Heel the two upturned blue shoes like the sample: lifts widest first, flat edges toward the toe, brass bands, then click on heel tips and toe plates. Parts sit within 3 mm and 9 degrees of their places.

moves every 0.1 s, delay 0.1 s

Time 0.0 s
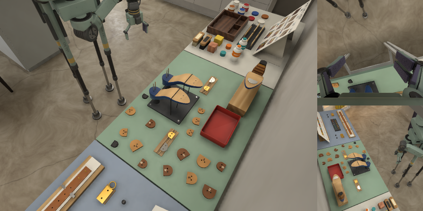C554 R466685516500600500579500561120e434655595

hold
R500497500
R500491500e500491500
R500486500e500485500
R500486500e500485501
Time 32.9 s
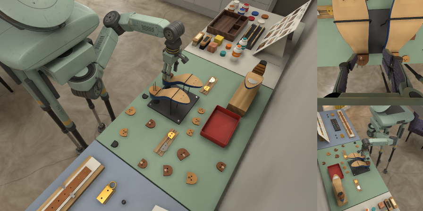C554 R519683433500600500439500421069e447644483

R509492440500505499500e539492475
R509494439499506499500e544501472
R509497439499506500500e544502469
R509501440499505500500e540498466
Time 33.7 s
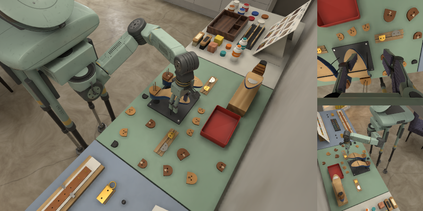C554 R527682381499600501427500431069e482639456

R508531450499505499500
R508537454499505499500
R507542459499505500500
R506546462499505500500
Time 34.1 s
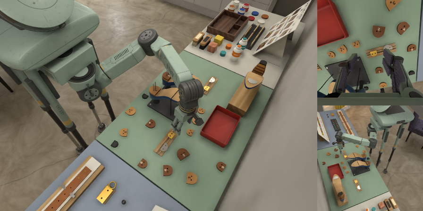C554 R531694360500600500422500437069e494643441

R505546468499505499500
R504542474499505499500
R503532482
R502521490500502499500
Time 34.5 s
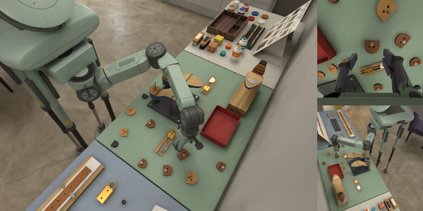C554 R533713345499600500418500443069e501652430

R501511495
hold
hold
hold
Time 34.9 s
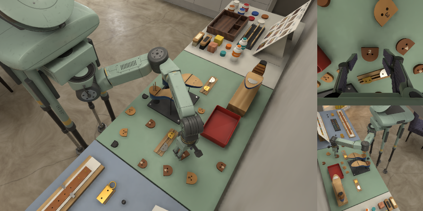C554 R534719342500600500417500445069e503655427

hold
hold
R500504500
R500510501
R500516501
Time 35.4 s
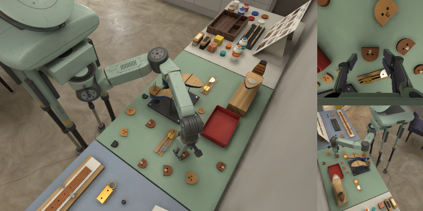C554 R534720342500600500417500445069e503655427

R501518500
R500515500
R500510500500500500479
R500505500
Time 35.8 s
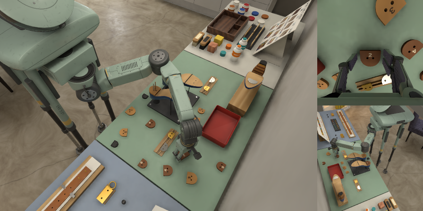C554 R534726342500600500417500445069e504658427

R500503500
hold
hold
hold
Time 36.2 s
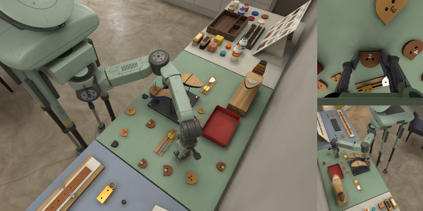C554 R534727342500600500417500445056e504659427

hold
R499494503
R498486506500499501500
R495473512499498500500
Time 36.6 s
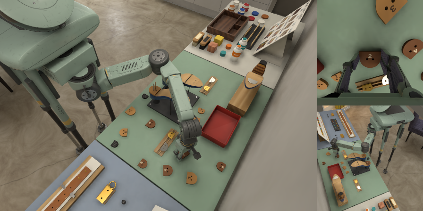C554 R534726343500600500417500444055e504659428

R492461518500496500500
R489454526500495500500
R487451530500494501500
R486451534500494501500
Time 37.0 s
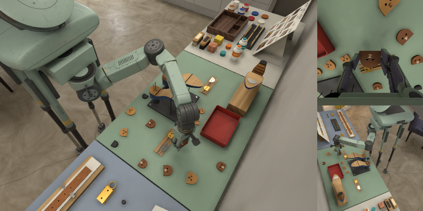C554 R530709352501600499420500439055e499650436

R485454537501494501500
R483458541501493501500
R481462545501493501500e471487535
R480468549501494501500
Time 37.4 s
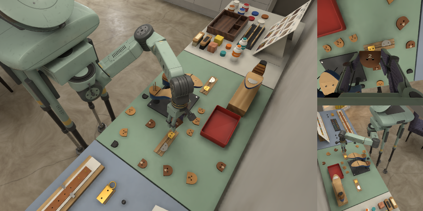C554 R523690368501600499427500432055e488641449

R478474552501494501500
R477482555500494501500
R477490556500494501500
R476497557501493501500
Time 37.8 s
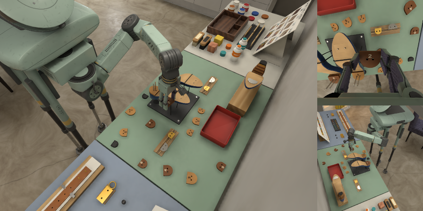C554 R513680390501600499433500426055e472639466

R476501557501493501500
R477506554501494501500
R479509551500495501500e451511526
R483508540500496501500e454500517
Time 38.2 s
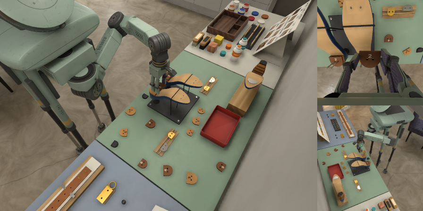C554 R503681413501600500440500420055e452644481

R489506526500497501500e468498509
R494504513
hold
hold
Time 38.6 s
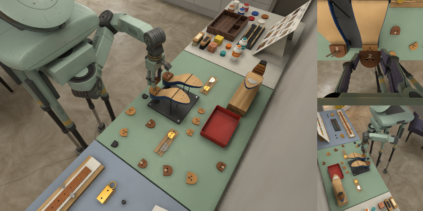C554 R498683423500600499443500418055e437645486

hold
R501502500
R501504500
R500507500
R500510500
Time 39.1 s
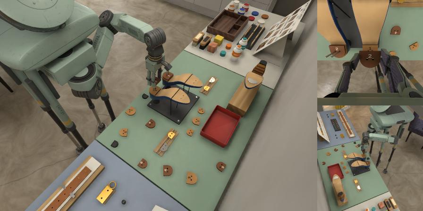C554 R498684423500600500443500418055e438645486

R500517500
R501523500
R501527500
R501527500
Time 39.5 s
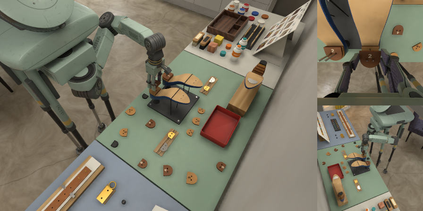C554 R498691423500600500443500418055e437649487

R500520500
R500512499
hold
R501501500
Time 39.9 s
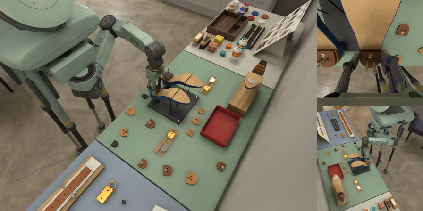C554 R498700423500600500443500418055e437653489

R501501500
hold
R501501500500500500510
R501501500500500500509
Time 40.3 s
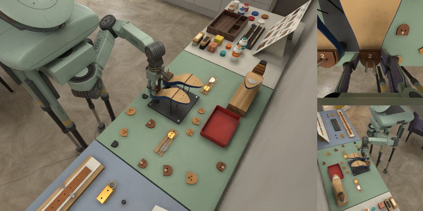C554 R498700423500600500443500418055e437653489

hold
hold
R499499500
R500494500
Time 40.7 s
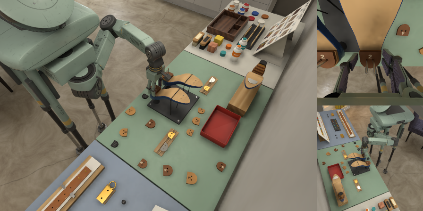C554 R499700423500600500443500418065e438653489

R500488500
R501478497500501500500
R503471493500502500500
R507469482500505500500
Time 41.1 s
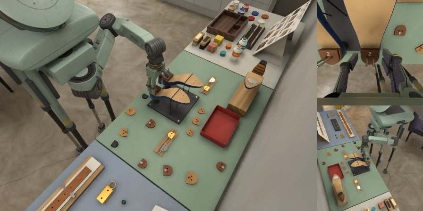C554 R499693422500600500442500418065e438650488

R512472469500509500495
R517480456500512500500
R520487448500514500500
R521493444500515500500
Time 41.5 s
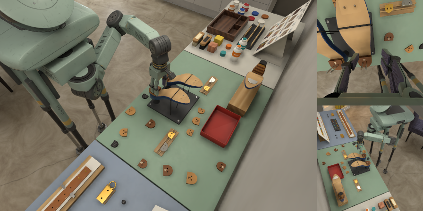C554 R505683408500600500431500427060e450643481

R522497443500516500500e556500462
R522501442500516500500e557510460
R522506442499516500500
R522509441499516499500
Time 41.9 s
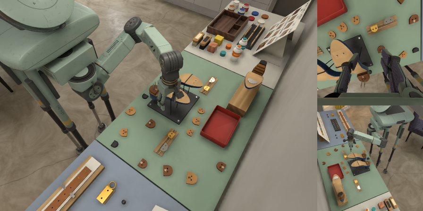C554 R515682384499600500416499445060e474641465

R522512442499516499500
R522515445499516499500
R522519444499516499500
R521523446500515499500
